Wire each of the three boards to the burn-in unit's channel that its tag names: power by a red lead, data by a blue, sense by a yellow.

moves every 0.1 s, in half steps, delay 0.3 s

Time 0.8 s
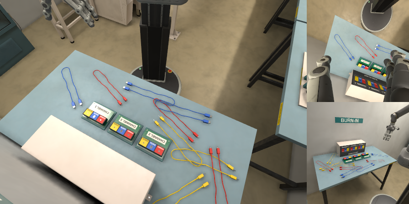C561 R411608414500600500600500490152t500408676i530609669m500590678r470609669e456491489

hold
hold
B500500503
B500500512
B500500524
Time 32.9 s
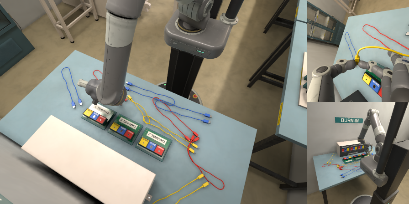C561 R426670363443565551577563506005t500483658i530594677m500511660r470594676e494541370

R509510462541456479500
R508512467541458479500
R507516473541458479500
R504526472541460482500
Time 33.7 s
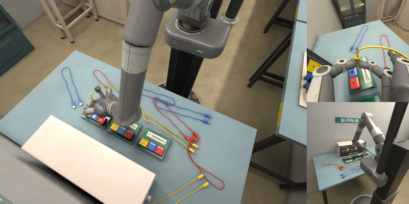C561 R429677346430554546558507581005t500483659i530594677m500511661r470594676e501553356

R491532501
R497514502
hold
R500500500501498497500
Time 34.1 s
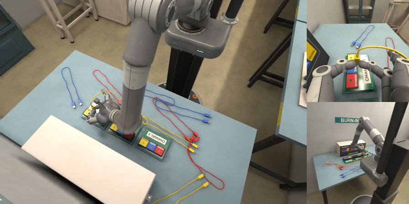C561 R427686345429553546555502583005t500483659i530594677m500511661r470594676e498562352

Rt500510494m500484491r500499501
Rt500507496i500499500m500489494
hold
Ri500501500
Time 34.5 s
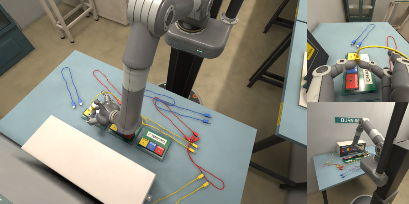C561 R427687345429553545555502584005t500483659i530594677m500511661r470594676e498562352

Rr500501500
R500496500
R500480500
R500458500
R500436500
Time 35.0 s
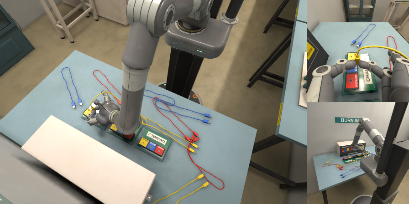C561 R427687345429554545555502584005t500483659i530595677m500511661r470595677e498562352

R499424503498502501500
R498424508487510506500
R495434515473518509500
R493450519459528513500t500508495m500488493r500500499e492446549
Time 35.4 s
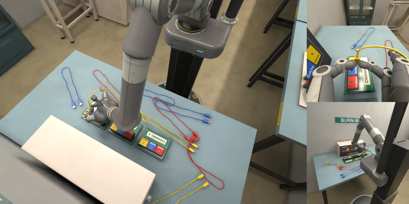C561 R427674345429554545555503584005t500483659i530595677m500511661r470595677e501552356

R494468520449534517500t500510495m500486492e487456548
R494480520448536518500t500511494m500484490
R494484520448538518500t500512493m500482489
R493486523448540515500t500513492m500480488
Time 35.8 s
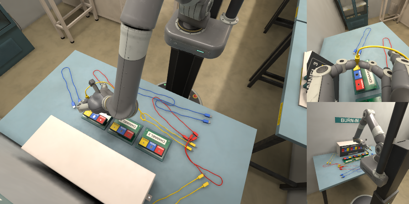C561 R425663349432560541569536562005t500483659i530595677m500511661r470594676e500539366

R492490529449542512500m500480487
R490494530449542512500
R489498532450542514500m500479487
R490502534452544513500
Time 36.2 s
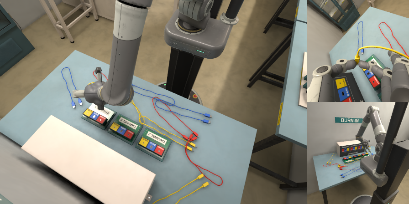C561 R424661354436567537576560524005t500483659i530595677m500511661r470595676e499532375

R489506535452546510500
R488508538452546510500e483486541
R489512540454548509500
R489514540455548506500
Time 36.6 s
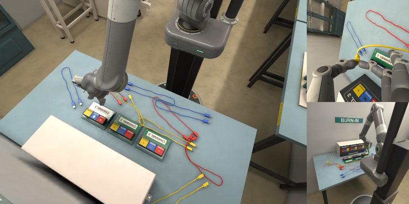C561 R422661361440574531569567474005t500483659i530595677m500511661r470595676e497528383

R489516535455548506500
R490518534455550506500
R490520534456552505500
R491522531458552504500
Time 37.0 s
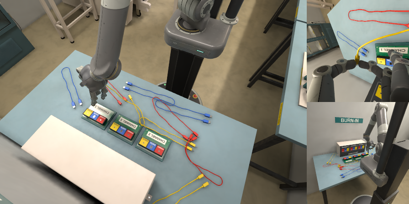C561 R420664369446580525547554430005t500483659i530595677m500511661r470595676e493526391

R491526527459554502500
R493528523459554502500
R492528521461554501500
R494528520462556500500e473512526
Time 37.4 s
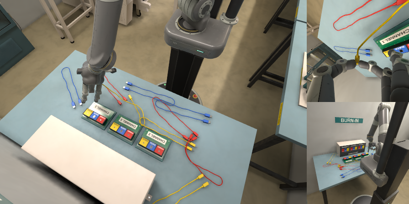C561 R417670377453586518505523403005t500483659i530595677m500511661r470595676e490526396

R494532518464556499500e472514524
R496538516466556497500e472518515
R497546514468552498500e470524509
R497560511476538498500e467534492
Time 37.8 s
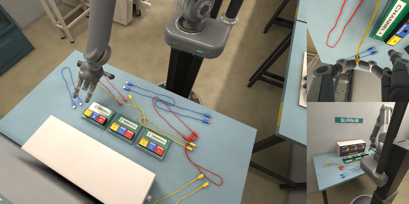C561 R416676380458590513468499405005t500483659i530595677m500511661r470595676e484528401

R498572508486522499500
R498570501495510499500
R501562497
R500544500
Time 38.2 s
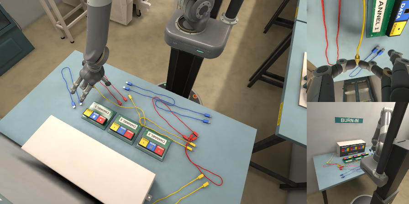C561 R415690383463592508441483421005t500483659i530595677m500511661r470595676e477536399

R500530500
R500524500i500499500m500482488r500499501
R501526502t500509495m500487493
R498522501498500501500t500507496m500489494
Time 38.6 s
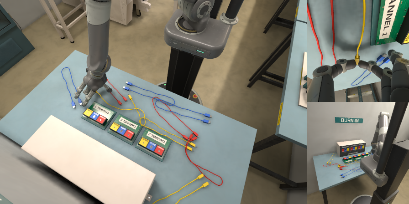C561 R415700382463593508440483421005t500483659i530595677m500511661r470595676e472544394

R500516500t500505497m500492496
Rt500502499m500497499
R502506499t500499500m500501500r500501499
Rt500497501m500502500
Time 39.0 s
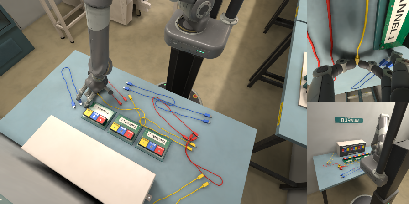C561 R415705383463593507440482422005t500483659i530594677m500512661r470594677e469548395

Rt500496500m500503499
Rt500495500m500504500
Rt500493500i500514493m500511500r500513493
Rt500495499i500517490m500509499r500517491
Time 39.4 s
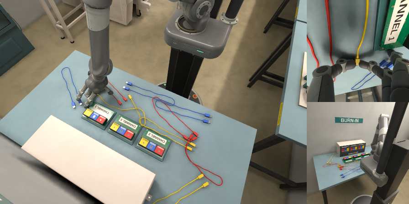C561 R415706383463593507441482422009t500481659i530594677m500514661r470594676e469548395

Ri500526483m500505499r500522487
Rt500499499i500519487r500515490
Ri500514490r500512491
Rr500508493
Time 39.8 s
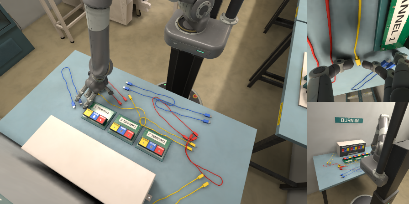C561 R416706383463593507440482422024t500476658i530614665m500522660r470613666e469548395

Ri500502498r500506495
Ri500501499
hold
hold
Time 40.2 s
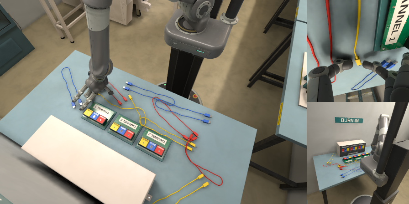C561 R416706383463593507441482422024t500475657i530624658m500522660r470623658e469548395

R500502500508504505500
R501504497515506510500
R503508493523508514500
R506508494527510517500
R504506495523510514500
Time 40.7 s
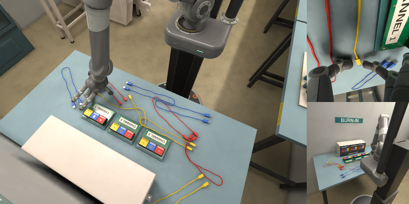C561 R415706383460591513439485422024t500475658i530625657m500522660r470624657e470550391

R504508495519508512500t500500501
hold
Rt500503501m500496500
Rt500504501m500495500
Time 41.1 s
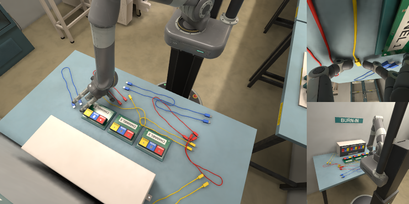C561 R416707382453582531435491425023t500476657i530625657m500522660r470624657e474556378

Rm500495500
Rt500503501m500495500
Rt500502501m500495500
Rt500498501m500499500
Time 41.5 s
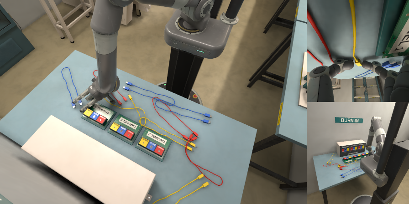C561 R416707382452582532435491425015t500480657i530625657m500518660r470624657e474556377

Rt500499500i500497503m500498498r500498502
Rt500500499i500493506m500496497r500494505
Rr500493506
Rt500502500i500492507m500496499r500492506
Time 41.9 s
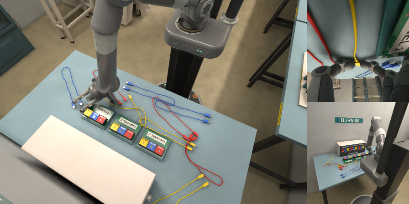C561 R416707382452582532435491425013t500480657i530625657m500516660r470624657e474556377

Rr500492506
R501498502t500503500r500492506
R501492502i500490508r500492505
R501486502i500490508m500496499r500492505
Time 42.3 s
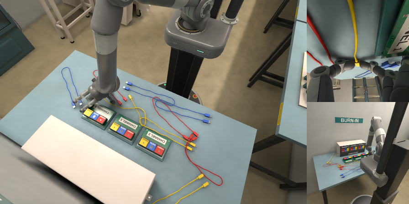C561 R416707382452582531435490425011t500480656i530623659m500514659r470615664e474556377

R501484502r500492505
R500486500r500493504
R498488501t500501500i500499500m500498499r500498501
R498492501i500502498r500503499
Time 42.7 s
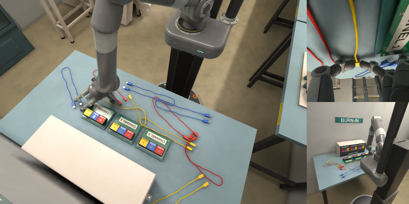C561 R416705382452582532435491425010t500481657i530614666m500514660r470607670e475554378

Ri500504497r500506497
Rr500505497
hold
R500498500t500503500i500505496m500496498r500502498
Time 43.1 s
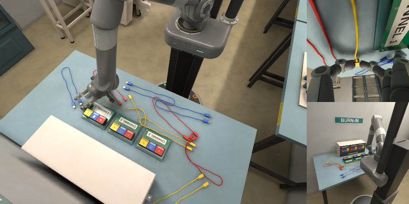C561 R416703382452582532435491425010t500481657i530609670m500514660r470606671e476553378

R500484500t500505499i500502499m500493497r500499501
R502468499t500505498i500499501m500491495r500494504
R502446499t500505498i500497502r500492505
R501430497503498501500i500496503m500491495r500492504
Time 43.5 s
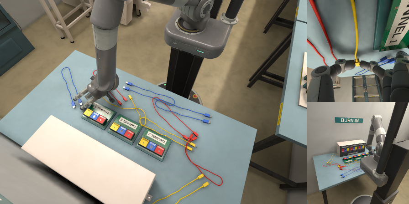C561 R416702382452582532435491425010t500481657i530613666m500514660r470609669e476551379

R504432491511484495500t500506498i500496503m500490495r500495503
R508442483523466491500t500507497i500496503m500488494r500495502
R507458481530456488500t500508496i500498501m500486493r500495502
R508472483534454486500t500509495i500499501m500484491
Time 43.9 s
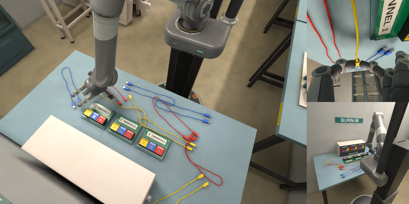C561 R416688381451581532439495421008t500482657i530611669m500514660r470600674e482541382

R507478481536452485500t500510495m500483490e515492493
R506478480537452484500t500511494i500498501m500482489r500499501
R508480479537454484500i500498501
R510482475536454483500t500511494m500481489
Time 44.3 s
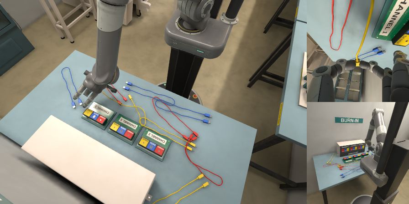C561 R418681378448579533467517407007t500483657i530608670m500513660r470596676e487537381

R512484474536452483500i500497501
R512484474536454483500
R512486469536454483500i500496502
R512488467537454484500i500494503
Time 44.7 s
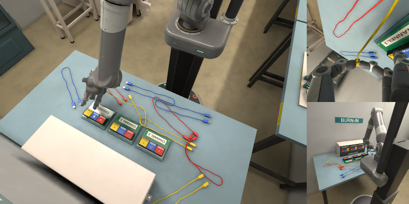C561 R420676372445576536505545411007t500483657i530606671m500513660r470595676e491536379

R514490466537454484500
R514490466536454483500
R512490467536456483500i500496502
R512492467539456483500
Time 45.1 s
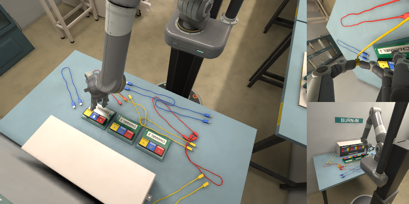C561 R423673366442573536541565435007t500483657i530600674m500513660r470595676e495536375

R514496468539456483500
R512498469539456483500e507510484
R509500473542458484500e504512484
R509502476542458484500
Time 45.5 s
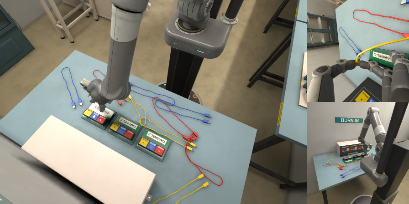C561 R426671357439570537568570480007t500483657i530596676m500513660r470595676e498537371

R507504477541458482500
R506506480543460483500
R505506481543462483500
R503508482543462483500
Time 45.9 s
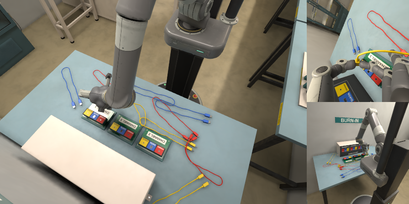C561 R428671352436567538576562520007t500483657i530596676m500513660r470595676e499540367

R502512485545462482500
R502514487546464484500
R500520488546466484500
R497526488543468486500
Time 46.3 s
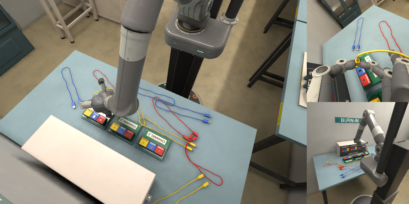C561 R429673348433563540571537560007t500483657i530596676m500513660r470595676e501545361

R493540493529478490500
R489550497514490496500e483548480
R488544500t500510495i500499500m500482490r500499500e483538487
R492530502t500507497i500498500m500488494r500498500
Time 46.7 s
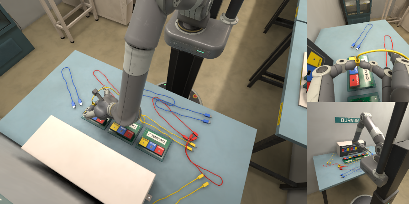C561 R428679346430557543555504584007t500483657i530596676m500513660r470595676e502553355

R498514501m500486493r500499500
Rm500487493
Rt500505498m500490495
hold
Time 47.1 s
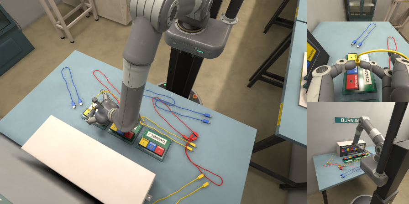C561 R426686346429556544554502584007t500483657i530594677m500513661r470593677e500560352

Ri500501500
hold
hold
R486502499501498497500t500508496i500502499m500486492r500502499
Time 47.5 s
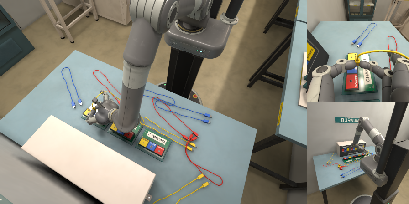C561 R426687346429556543554502584008t500483658i530594676m500513661r470594677e500560352

R472502501t500509495i500501499m500484490
R462504502501498497500t500510495i500501500r500501500
R461506501502498496500
R462508500
R467510499
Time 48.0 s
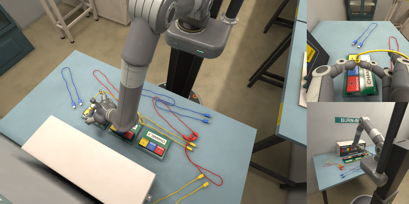C561 R422687346430557543553501585007t500483658i530595676m500513661r470595676e497561353

R479514501
R493514500
R499512498t500510494i500499500m500482489
R500512500502498499500t500512493m500479487
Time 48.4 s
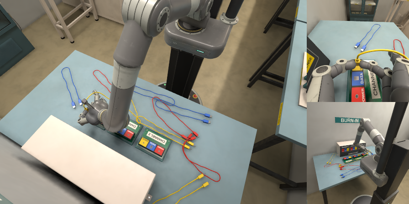C561 R414689346430557544553499585007t500483658i530595676m500513661r470595676e494565354

R499514503i500498500r500499500
R501514502t500509495m500484490r500498500
Rt500511494m500481488r500499500
R500506500t500513493i500501500m500478486
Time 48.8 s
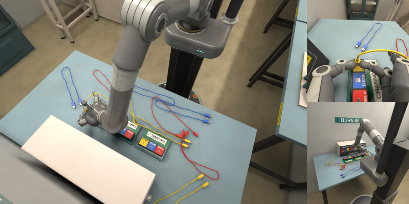C561 R414692345430557543552499585007t500483657i530594677m500513661r470595676e493567353

Rt500515492m500475484r500501500
Rt500517490m500472481
R498504501t500519488m500469477
R498510501
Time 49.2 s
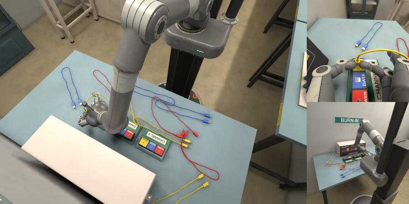C561 R414693345430557543552499585006t500484657i530594676m500513660r470594676e493568353

R498516501
R497518499
R497520499499500498500
R497522502
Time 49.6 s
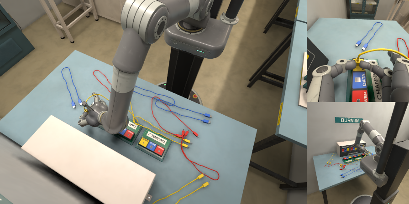C561 R414694346430557543552499585006t500484657i530594676m500513660r470594676e493569352

R497518502
hold
hold
R496520500
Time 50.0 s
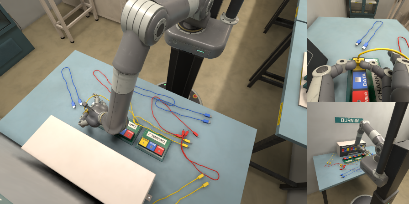C561 R414695346430557543552499585006t500484657i530594676m500513660r470594676e493570352

R496522500
hold
hold
R498510501
R500500500t500518489i500501500m500469478r500501500
